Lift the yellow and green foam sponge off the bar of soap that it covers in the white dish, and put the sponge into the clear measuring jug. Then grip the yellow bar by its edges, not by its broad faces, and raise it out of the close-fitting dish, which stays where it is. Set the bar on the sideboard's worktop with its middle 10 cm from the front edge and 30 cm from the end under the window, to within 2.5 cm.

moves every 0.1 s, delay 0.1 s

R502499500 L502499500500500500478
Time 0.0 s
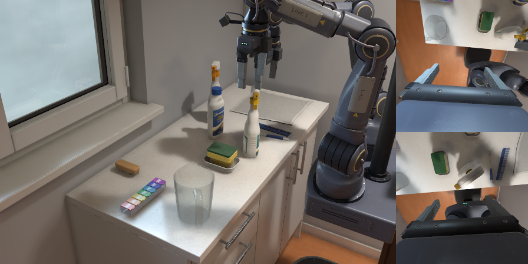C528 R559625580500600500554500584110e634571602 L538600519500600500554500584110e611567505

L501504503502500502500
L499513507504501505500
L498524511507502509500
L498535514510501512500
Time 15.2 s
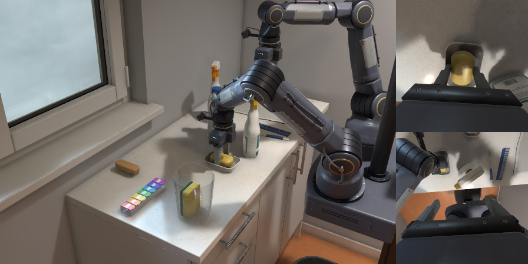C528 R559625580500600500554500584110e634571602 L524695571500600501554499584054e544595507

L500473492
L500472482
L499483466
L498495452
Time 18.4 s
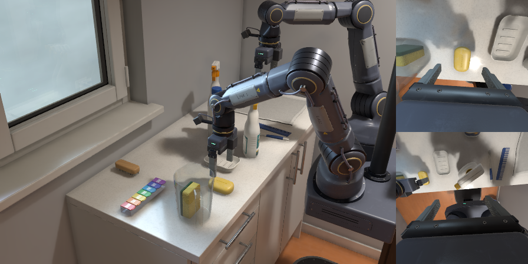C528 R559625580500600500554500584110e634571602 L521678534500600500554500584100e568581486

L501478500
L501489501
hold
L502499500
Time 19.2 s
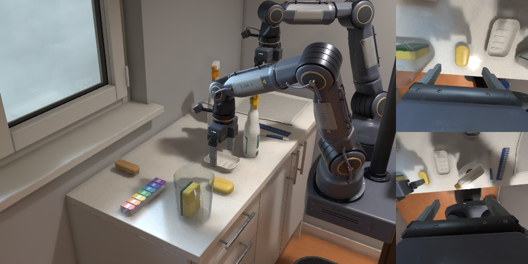C528 R559625580500600500554500584110e634571602 L521670534500600500554500584100e573578486

hold
hold
hold
hold
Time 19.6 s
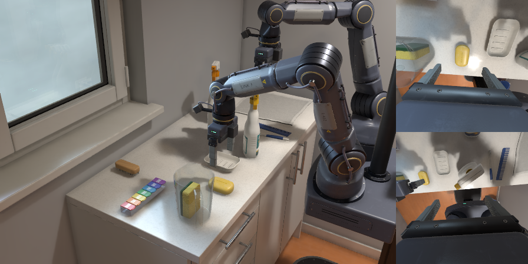C528 R559625580500600500554500584110e634571602 L521670534500600500554500584100e573578486

hold
hold
hold
hold
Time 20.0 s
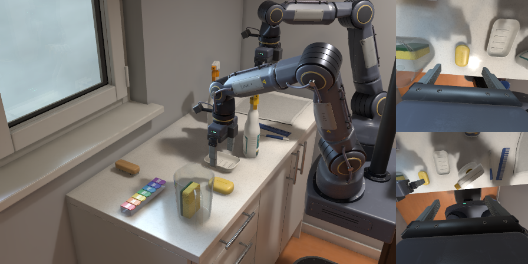C528 R559625580500600500554500584110e634571602 L521670534500600500554500584100e573578486

done
